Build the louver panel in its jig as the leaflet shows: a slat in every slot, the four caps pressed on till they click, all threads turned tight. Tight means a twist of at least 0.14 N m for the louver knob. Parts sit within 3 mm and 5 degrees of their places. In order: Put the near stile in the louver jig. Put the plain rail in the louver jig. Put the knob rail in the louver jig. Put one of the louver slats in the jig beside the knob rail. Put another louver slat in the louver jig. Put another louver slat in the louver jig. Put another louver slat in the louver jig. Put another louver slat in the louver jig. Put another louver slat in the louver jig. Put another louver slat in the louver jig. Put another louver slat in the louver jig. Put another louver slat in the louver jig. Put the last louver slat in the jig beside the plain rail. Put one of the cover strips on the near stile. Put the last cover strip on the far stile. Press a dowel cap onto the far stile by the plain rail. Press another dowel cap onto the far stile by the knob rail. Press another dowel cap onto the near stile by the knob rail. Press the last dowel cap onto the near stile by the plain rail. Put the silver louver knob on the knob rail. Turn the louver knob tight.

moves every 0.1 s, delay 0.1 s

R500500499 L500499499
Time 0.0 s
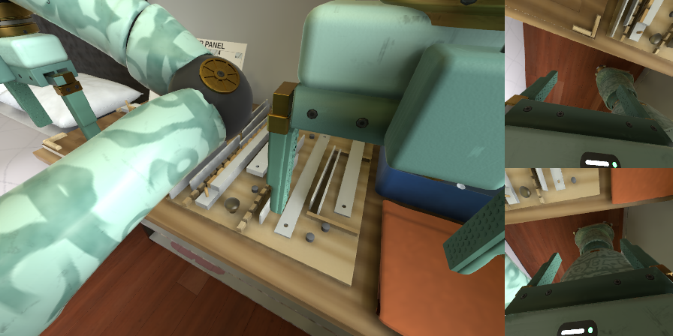C540 R518531273499600500592500461110e586490252 L427541325499600500592501462110e488522308 E523540

R500498499 L500498499
R499494499e499495498 L499495499e500493497
R499490498e498490496 L499490498e500486494
R499486498e498485494 L499485498501500500500e500481491
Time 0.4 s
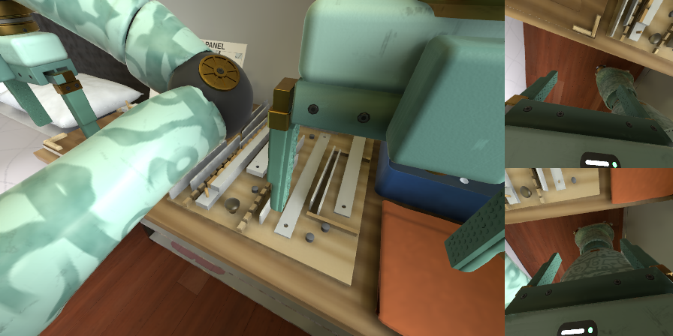C540 R518531273499600500592500461110e586490252 L427540325499600500592501462110e488522308 E523540

R500482498501500500500e498481492 L500482498e500478489
R500478499e497478491 L500478499e499474488
R500475499e496476490 L499474499e498471488
R499472499e495474489 L499472499e497468488
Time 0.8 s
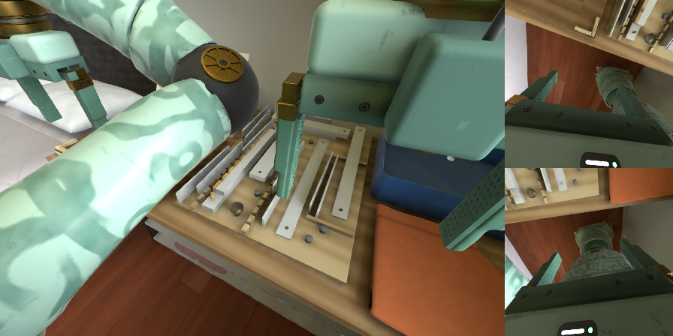C540 R520531278500600501592501461110e587491253 L429540329499600501592501462110e489521308 E523540

R499473498e495475490 L500473499e497470488
R500477499e496477491 L500477499e498474490
R500481500e497480493 L500481500e498477491
R500481500e497480493 L500481500e498478491
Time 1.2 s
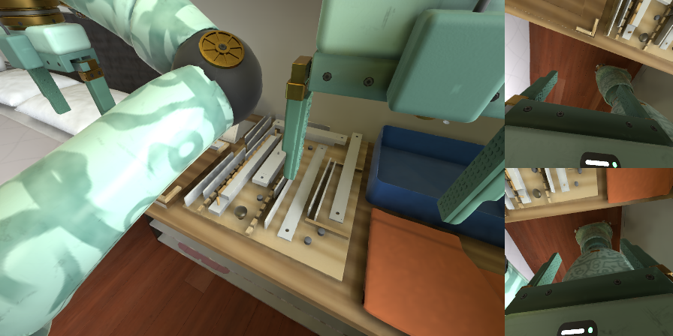C540 R521530282499600501592501461110e587490253 L430539333499600501592501462110e490518308 E523540

R500479499e496478493 L500478499e497476491
R500477499e496477493 L500477499e497475491
R500477499e496477493 L500477499e497475491
R500478499e496477493 L500478500e497475492
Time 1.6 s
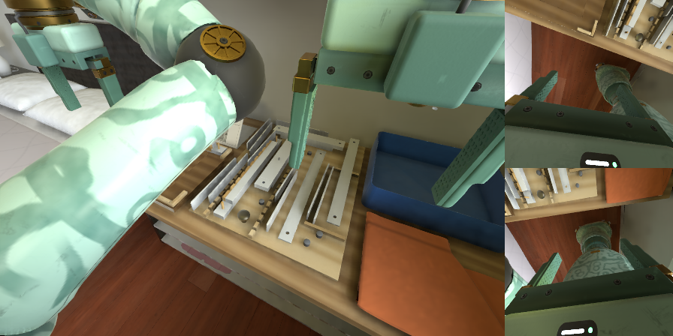C540 R523530286499600501592501461110e588490254 L432539338499600500592501462110e491517308 E523540

R500479500e496478494 L500479500e497476492
R500479500e496478494 L500479499e497476493
R500478499e496478494 L499478499e497476493
R500479499e496479495 L499479500e497477494
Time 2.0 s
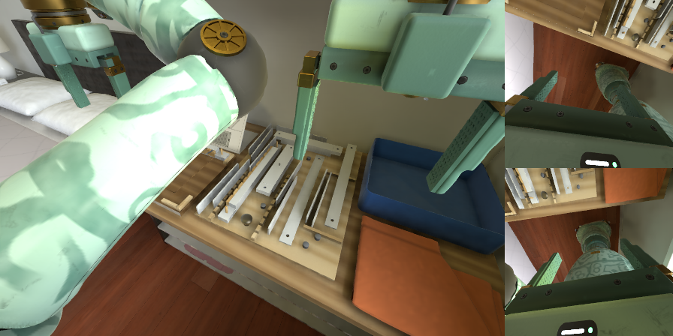C540 R525530290499600501592501461110e588490255 L434540341499600501592501462110e491516308 E523540

R500480500e496479495 L500479500e497477494
R500479500e496479495 L500479500e497477494
R500480500e497480496 L500480500e497478494
R500479499e497479496 L500479500e497477494
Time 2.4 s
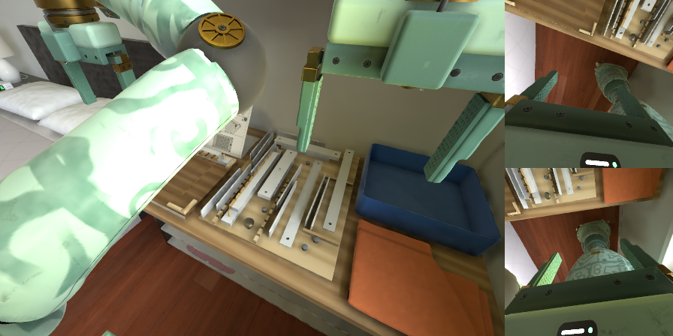C540 R526530293499600501592501461110e588490256 L435540345499600501592501462110e492515309 E523540

R500480500e497479496 L500480500e497477495
R500480500e497479496 L500480499e497478495
R500479500e496479496 L500479499e497477495
R501479500e497479496 L500480500e497478496
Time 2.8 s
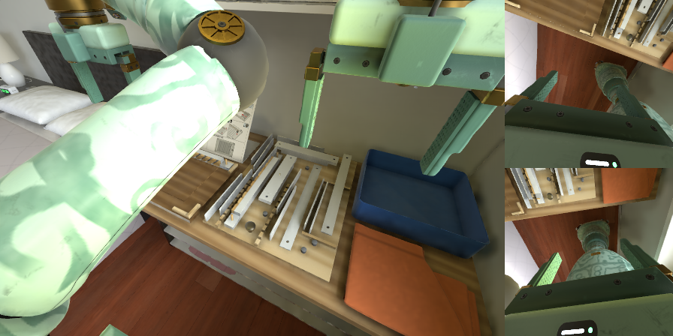C540 R527531296499600501592501461110e588490257 L437540348499600501592501462110e492514309 E523540

R501480500499500500500e497479497 L500480500e497478496
R500480500e497479497 L500480500e497478496
R500483500e498481498 L500483500500500500500e498480496
R500487500e500484499 L500487500e499484497
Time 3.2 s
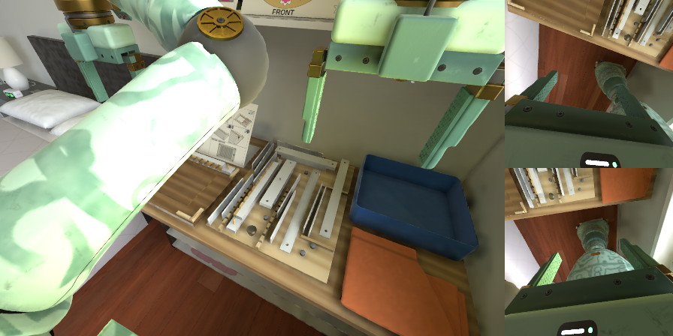C540 R529532299499600500592501461110e587490258 L438541350499600501592501462110e492514310 E523540

R500492500e500490499 L501491500e499489498
Re500496500
L500499500
L499499500500500500500
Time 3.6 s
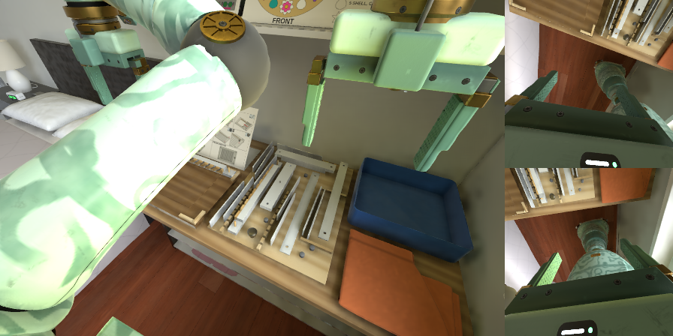C540 R529534300499600500592501461110e588490259 L438543352499600500592501462110e492514310 E523540

hold
hold
hold
hold
B502502502
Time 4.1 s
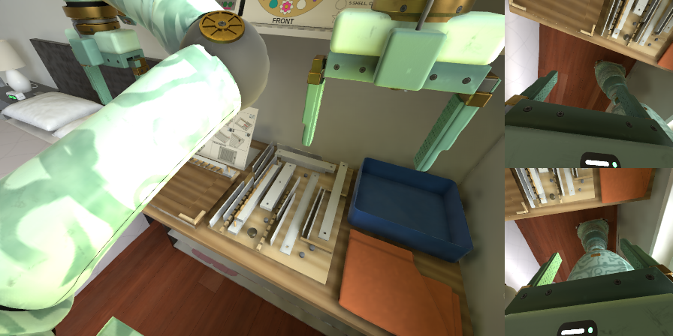C540 R529533300499600500592501461110e588490259 L438543352499600500592501462110e492513310 E523540

B504504504
B506505506
B508507508
B509509510
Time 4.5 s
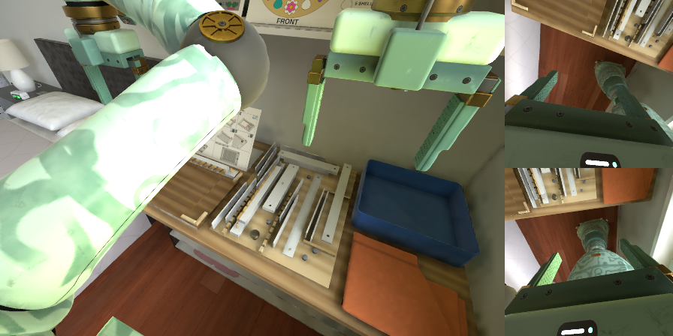C540 R529533300499600500592501461110e588490258 L438543352499600500592501462110e492513309 E523540

B511510511
B513512513
B514514515
B515515516
